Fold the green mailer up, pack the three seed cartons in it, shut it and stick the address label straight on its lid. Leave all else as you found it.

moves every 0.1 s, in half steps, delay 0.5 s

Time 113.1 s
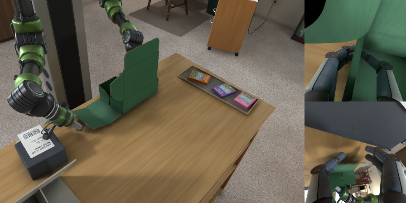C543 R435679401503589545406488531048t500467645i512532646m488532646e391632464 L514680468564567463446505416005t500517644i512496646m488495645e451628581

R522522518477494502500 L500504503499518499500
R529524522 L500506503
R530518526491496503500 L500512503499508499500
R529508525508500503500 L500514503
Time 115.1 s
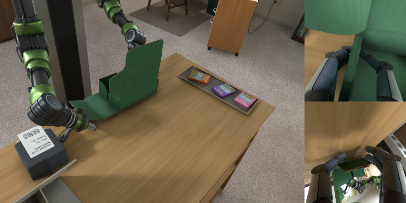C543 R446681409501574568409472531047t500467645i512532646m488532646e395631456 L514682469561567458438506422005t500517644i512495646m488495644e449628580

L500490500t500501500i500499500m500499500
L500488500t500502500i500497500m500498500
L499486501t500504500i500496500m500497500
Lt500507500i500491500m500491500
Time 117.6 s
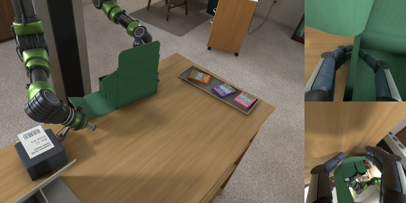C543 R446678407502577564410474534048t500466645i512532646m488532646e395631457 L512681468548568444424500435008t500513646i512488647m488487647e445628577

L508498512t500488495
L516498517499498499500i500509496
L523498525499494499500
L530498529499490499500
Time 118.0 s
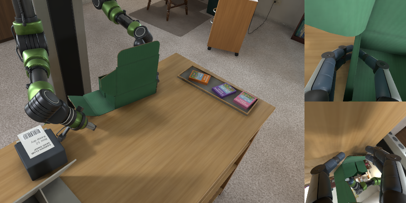C543 R446678407502577564410474534048t500466645i512532646m488532646e395631457 L512681468548568444424500435005t500511645i512490646m488488647e445628577

L532500533500488500500
L533500535500486500500
L530500532500488500500
L523498525499488499500
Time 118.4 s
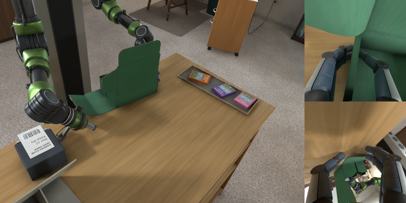C543 R446678407502577564410474534048t500466645i512532646m488532646e395631457 L514681471548568444424500435004t500511645i512490646m488489647e444628576

L516498517
hold
L504500507
L501500504500498500500
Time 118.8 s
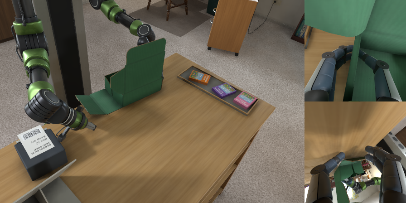C543 R446678407502577564410474534048t500466645i512532646m488532646e395631457 L519681475551568447428500431004t500511645i512490646m488489647e442628575

hold
hold
hold
R488502519507506496500 L499498501499506499500
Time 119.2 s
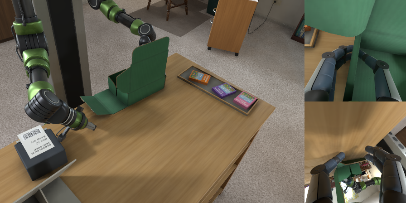C543 R446678407502577564410474534048t500466645i512532646m488532646e395631457 L522680477554567449431500428004t500511645i512490646m488489647e440627575

R476504539512512492500 L500498500499512499500
R470510556516516491500 L501498501499516499500
R467516564519520488500 L500500503500516500500
R474520566519520479500 L499504501500512500500
R484520559516516479500 L499508501
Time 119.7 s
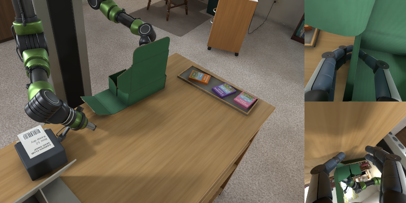C543 R446678407502577564410474534048t500466645i512532646m488532646e395631457 L522681478554568450431500427004t500511645i512490646m488489647e440627575

R499514548516512479500 L500512500
R514510539516506485500 L500516500
R527504535513504490500 L500520500
R539500535 L500522500
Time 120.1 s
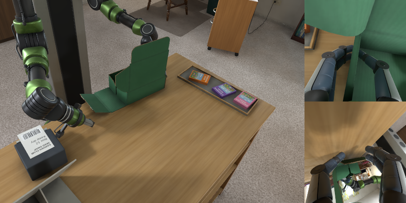C543 R443679413507574567410475536048t500466645i512532646m488532646e392632463 L522681478551568446427501432004t500511645i512490646m488489647e440628573

R546496540 L499522501
R548494542 L499522501
R544488538
R536480529
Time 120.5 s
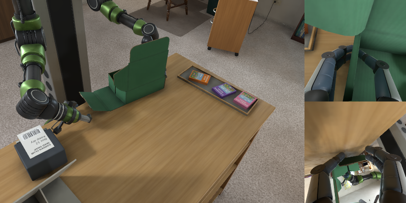C543 R442682422519566573411481541048t500466645i512532646m488532646e389633470 L522681478549568445425501434004t500510645i512490646m488489647e441628572

R525464521496500501500
R519448515492498500500
R514440512483492497500
R512438510473486489500
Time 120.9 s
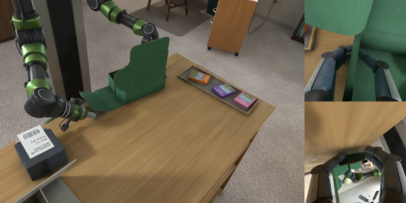C543 R448681428520563575411481540048t500466645i512532646m488532646e388633473 L522681478549568446425501434004t500510645i512490646m488489647e441628572

R511444509462476480500
R510452507454468472500
R511458506450462467500
R513462505450458465500
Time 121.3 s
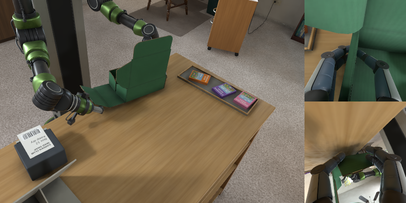C543 R452676431520565573410482541048t500466645i512532646m488532646e387633475 L522682478550567445425501434004t500510644i512489646m488489646e441628572

R514464506449456466500
R518466505449454466500 L497518500501500501500
R522470509449454466500
R531472512450452465500
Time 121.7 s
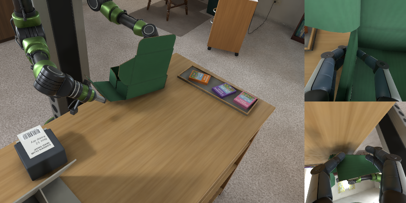C543 R454669432519575564406495534048t500466645i512532646m488532646e386633478 L522682478549567444425501434004t500510644i512488646m488489646e441628572

R540474520450452462500
R552476528452454460500
R561482539450456462500
R569488547447460464500
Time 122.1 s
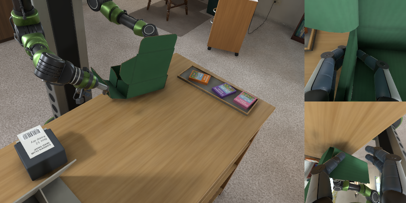C543 R456663433521587543402521506048t500467645i512532646m488532646e383632482 L522682478549567444425500434004t500510644i512488646m488489646e441628571

R575494553442466467500
R573498555439468470500
R567504547436468473500t500498500
R557514540436468475500
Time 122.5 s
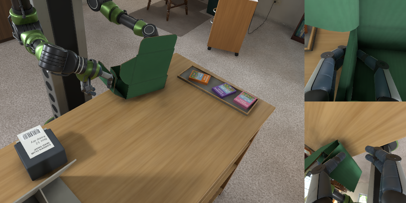C543 R462659435530592526410537475047t500468645i512532646m488532646e380632485 L522682478549567444425501434004t500510644i512488646m488489646e441628572

R550532533436476475500t500497500
R544550530434486474500t500497501
R532560522433500475500
R519562515431512477500
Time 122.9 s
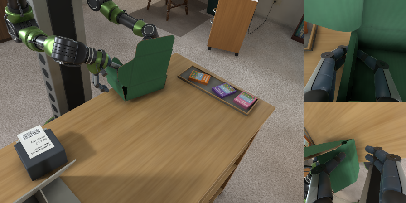C543 R472658441541591508423540451047t500468645i512532646m488532646e374631487 L522682478550566444425501434004t500510644i512488646m488489646e441628572

R505558506435520481500i500499500
R496554498441526487500
R494544497452524490500t500501500
R499526499468516492500
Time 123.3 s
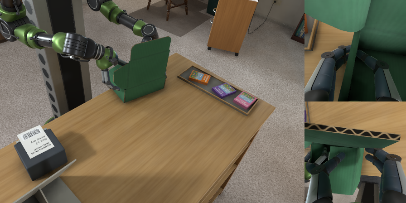C543 R481662447555581481436526428049t500466645i512533646m488532646e363629487 L522682478550566445425501434004t500510644i512489646m488488646e441628572

Rt500502500
hold
hold
Rt500502499
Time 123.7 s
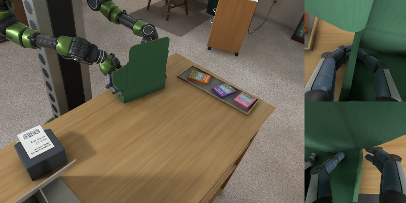C543 R482671447557565450430507429051t500464646i512532646m488532646e354626481 L522682478550566445425502434004t500510644i512489646m488488646e441628572

hold
R500506500501502501500t500501499i500496500m500495500 L499514501
R496510504505506506500 L500506500500500503500
R491516508511512509500t500500501i500496500 L500500500500500500500
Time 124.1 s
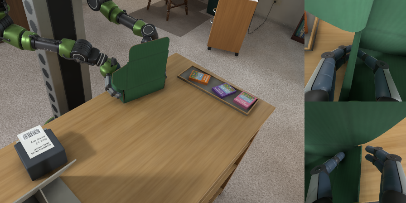C543 R482673447557558441427502432050t500465646i512532646m488532646e353626478 L522682478550566445425502434004t500510644i512489646m488488646e441628572

R488520511514516512500i500496500m500495500 L500494500
R487522512514518512500i500496500 L500492500
R485522514515518513500t500501499i500501500m500500501
R487520512512516513500t500506499i500499500m500499500
Rt500511498i500496499m500495499
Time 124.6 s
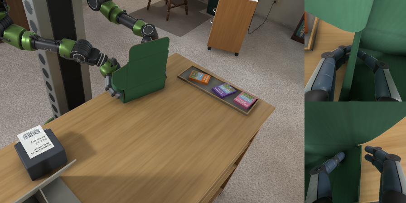C543 R481674447555559441426502433046t500465645i512529646m488528646e353626478 L522682478550567445425502434004t500510644i512489646m488488646e441628572

Rt500514497i500491498m500491497
L500498500
Rt500513497i500492499m500492498
Ri500494499m500494499
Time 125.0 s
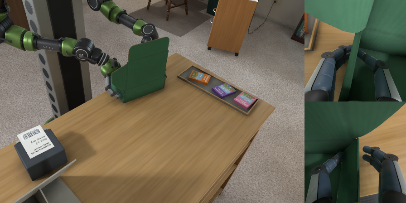C543 R479677449546566441420502440044t500465646i512527646m488526647e355627475 L522681478550567445425502434004t500510645i512490646m488488647e440628572

Rt500512497i500495499m500495499
Rt500510498
Rt500509498i500497500m500496500
Rt500506499i500499500m500499500
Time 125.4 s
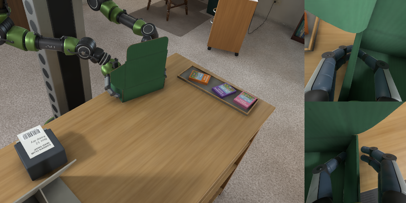C543 R479678450542569441418502443030t500472644i512520645m488519645e356627475 L522681477550567445425502434004t500511645i512490646m488488647e440628572

Ri500498500m500498500
R496500501500502500500t500516495i500491497m500491497
R494500503t500526489i500484494m500483493
R493502504500504500500t500528488i500483493m500482493 Li500507497m500511495
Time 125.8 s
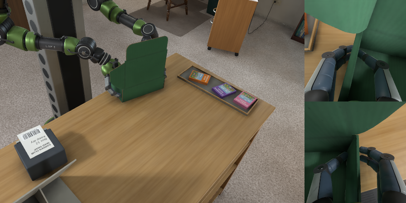C543 R479679450542569441418501443024t500475644i512517644m488516644e356627475 L521681477550567445425502434004t500511645i512490646m488488647e440628573

Rt500526488i500482493m500481492
R493500504t500518493i500487495m500486495
R493500504501504499500i500488496
R493500504t500520492i500486495m500485494
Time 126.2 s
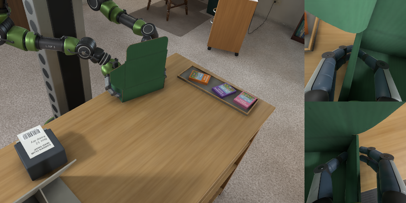C543 R479679450542569441418501443024t500475645i512516645m488516645e356627475 L522681477550567445425502434004t500511645i512490646m488488647e440628573

R493500504500504500500t500523489i500485494m500484493
R493502504500504500500 L500500500499498499500
Rt500524489i500484494m500483493
R494502503
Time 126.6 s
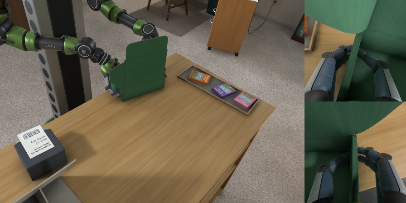C543 R478679450540569440417501445012t500482643i512512643m488511643e355627474 L522681477550567445425502434004t500511645i512490646m488488647e440628572

hold
hold
hold
R500500497500498500500
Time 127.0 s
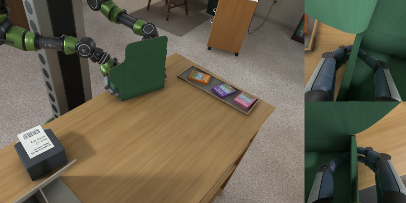C543 R477679450539570440416501446011t500482643i512510643m488510643e355627473 L522681477550567444425501434004t500511645i512490646m488488647e440628572

R503500492500496500500 L503498500500496500500
R509500483500492500500 L503498500500494500500
R516500474500488500500 L504498499500492500500
R522500465500482500500 L504500499500492500500
R527500458500478500500 L504500499499492501500
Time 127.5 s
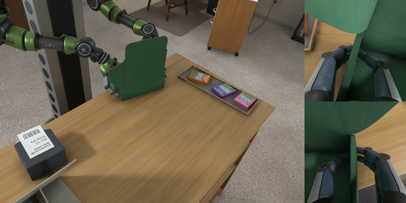C543 R476679450539569439415501447010t500482643i512509644m488509644e355627473 L522681477550567444424501434004t500511645i512490646m488488647e440628572

R530498456500476500500 L503500500499492501500
R532498456500476500500 L501500499499490501500
R532498459499478499500 L500500500499492501500
R529498461500480497500t500525488 L499498501499494501500
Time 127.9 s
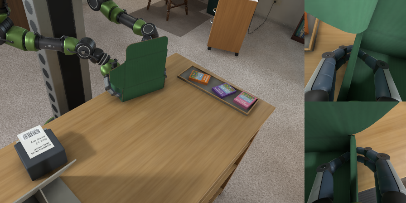C543 R478679448541570441418500443009t500482643i512509644m488508643e356627476 L522680477551567446426501433004t500511645i512490646m488488647e441628573

R522498468500484497500 L497498500
R518500475500488497500 L496498501499500501500
R512500483
hold
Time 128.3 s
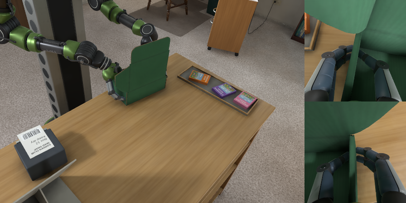C543 R482679443546570446424500435008t500482643i512508643m488507643e359628480 L523681477553567448429501430004t500510645i512490646m488488647e441628573

hold
hold
R500500494500500500500
hold
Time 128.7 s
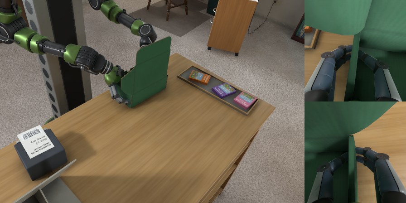C543 R486679439552570450431500428007t500483643i512507643m488507643e364629482 L523681477555568451432501426004t500510645i512489647m488488647e442628574

hold
hold
R499502501496504498500t500518492i500491496m500489495
R496502507494508497500t500506498i500497499m500496499
R497508508t500499500i500501500m500501500
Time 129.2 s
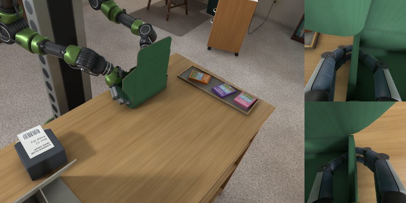C543 R487679438553570451432500427007t500483643i512507643m488507643e366630482 L523680477554568451432501426004t500510645i512488647m488488647e442628574

R497512506t500498500i500502500m500502500
R498516504499502499500t500498500i500502500m500502500
R499520501
R499522501
R499526501
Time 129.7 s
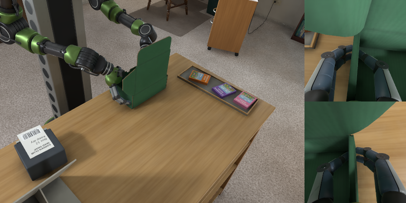C543 R487679438552569449431499428009t500482643i512508644m488508644e364629482 L523681477554568451432501426004t500510645i512488647m488488647e442628574

R499526501
R499526501
R497524500m500500499
Rt500500499 Lt500489495i500511496m500512495
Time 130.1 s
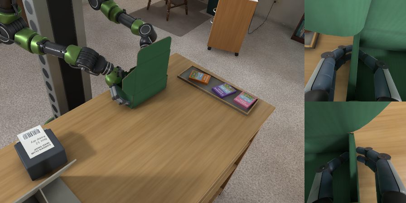C543 R487680438552568449430500429014t500479644i512511644m488510644e365629482 L523681477554568451432501427004t500510645i512488647m488488647e441628574

hold
hold
hold
hold
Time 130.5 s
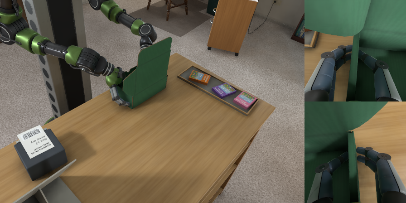C543 R487681439551570450430500429014t500479644i512511644m488511644e366630481 L523681477554569451432501427004t500509645i512488647m488488647e442628574

R499518501t500494503i500501503m500502504
hold
R499514501t500495502i500500502m500501503
Ri500496501m500496501
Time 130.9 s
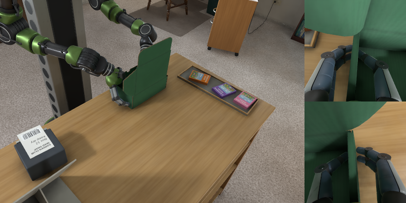C543 R487681439550572451430500429015t500479643i512511644m488510643e366630481 L523681477554569451432501427004t500509645i512488647m488488647e442628574

R500512500i500495500m500495500
R500510500i500495500m500494500
R500508500i500499499m500494499 L499498499496502498500
Rt500511497i500491496m500491496
R500506500t500522492i500483491m500484491
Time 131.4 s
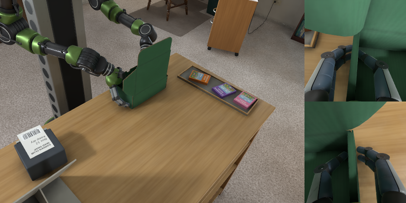C543 R486681439550571451430500429021t500473645i512511647m488512647e366630481 L523681477554569451432501427004t500509645i512488647m488488647e442628574

R501504501t500529487i500477488m500477487
Rt500523489i500478488
Rt500518492i500476487m500476487
R501504504
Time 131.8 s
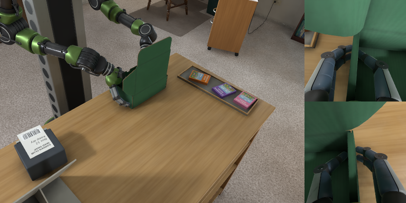C543 R486681439550571450430500429018t500473645i512509647m488508647e365630482 L523681477554569451432501427004t500509645i512488647m488488647e442628574

hold
R503504503
hold
hold
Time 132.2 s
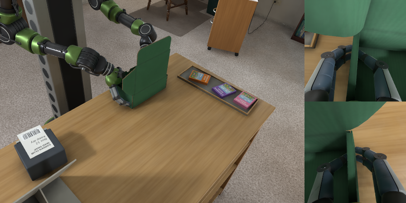C543 R486681438550570449429499429003t500485641i512506646m488506646e365630481 L523680477554568451432501427004t500509645i512488647m488488647e441628574

R501506504493500496500t500514494i500482491m500482491 Lt500493496i500509497m500510496
R501506507t500505498i500494497m500494497 Lt500497499i500503499m500503499
R501512507t500499500i500501500m500501500 Lt500501500i500499500m500499500
R500516506t500498500i500502500m500502500 Lt500502500i500498500m500498500
R501522504t500498500 Lt500504500i500497500m500497500
R500524503i500500499m500500499 Lt500505500i500497499m500497499
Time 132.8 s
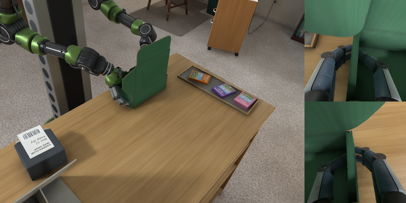C543 R486681438550570449429499430003t500485642i512505646m488505646e365630481 L522680477554568450432501427004t500509645i512488647m488487647e441628574

R498524504 Li500497499m500497499
R497526503t500501500i500499499m500499499 Lt500502500
R499528501t500503500 Lt500502500i500500501m500501500
Rt500505499m500498499 Lt500502500i500501500m500501500
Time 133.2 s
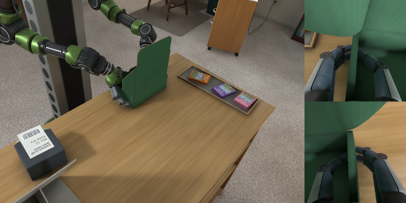C543 R486681439550570449429499429009t500483642i512509647m488509647e365630481 L522680477554568450432500427010t500511645i512484647m488484647e441628574

Ri500498499 Lt500502501
R499526501t500504499 Lm500501500
Rt500504499
Rt500505499
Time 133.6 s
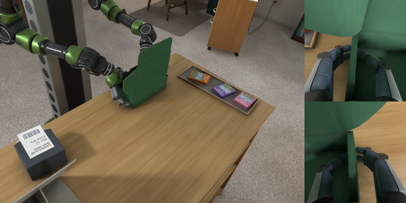C543 R486681439549571450429499429009t500483642i512509646m488509646e366630481 L522680477554568450431500427016t500515645i512482647m488482647e441628574

hold
Rt500505499m500497500
Rt500505499
Rt500506498i500497499m500497499
Rm500496499
R499520501t500507498i500496500
R497512500
R499504499t500508497i500496499
R499500499m500495499
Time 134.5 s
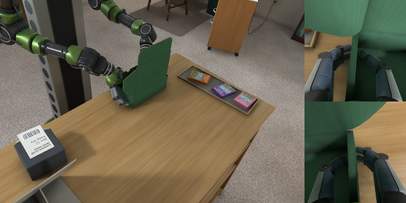C543 R486682439549571450429499429006t500486643i512509646m488509646e366630481 L522680477554568450431500427017t500517646i512483647m488483647e441628574

R500506500t500508496i500496498m500495498
R500514500i500495498
R500522500t500509496
R500526500t500509496
R500526500
R499528499t500509495i500494497m500494497
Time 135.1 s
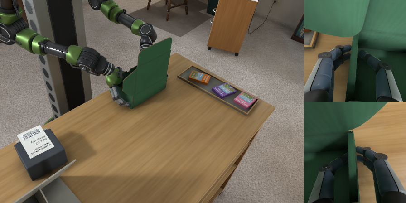C543 R486681439549571450429499429005t500486643i512509647m488509647e365630481 L522680477554568450432500427017t500517646i512483647m488483647e441628574

Rt500510495
hold
hold
hold
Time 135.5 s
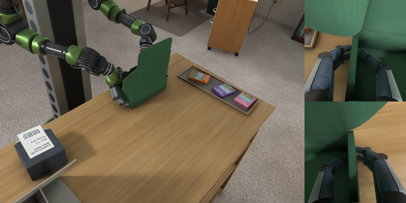C543 R486681439549571450429499429005t500487642i512509647m488509647e366630481 L522680477554568450431500427017t500517646i512483647m488483647e441628574

R499518501489502494500t500511495m500493497 L503502500499502499500
R499510501487504495500i500494498m500493498
R499500501 L503502503499504501500
R499496501487504495500i500493498 L501502504499506501500
R500502500t500512495i500493497m500493497
R500512500
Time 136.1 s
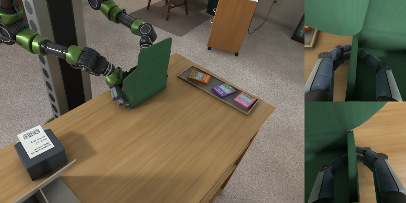C543 R486682439549571450429499429005t500487642i512508646m488509646e366630481 L522680477554568450431500427017t500517646i512483647m488483647e441628574

R500522500t500513494m500493497
R499528499i500493497
R499528499
R499528499i500492496
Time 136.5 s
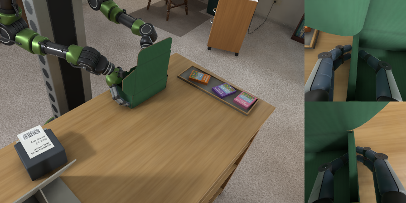C543 R486681439548571449429498430004t500487642i512508646m488508647e365630481 L522680477553568449430500428017t500517646i512483647m488483647e441628574

Rm500492496
Rt500513493 L501502499
Rt500514493
R499526499489504494500i500491496
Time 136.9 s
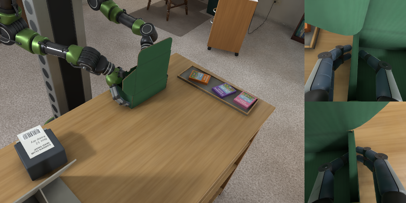C543 R486681439549571449429498430004t500487642i512509646m488508647e365630481 L522680477552568448430500429017t500517646i512483647m488483647e441628573

hold
Rm500491496
hold
Ri500490496
Rt500512494i500492496m500493496 Lt500495500i500504500m500504500
Rt500500498i500510498m500511498 L504502502t500494500i500505500m500505500
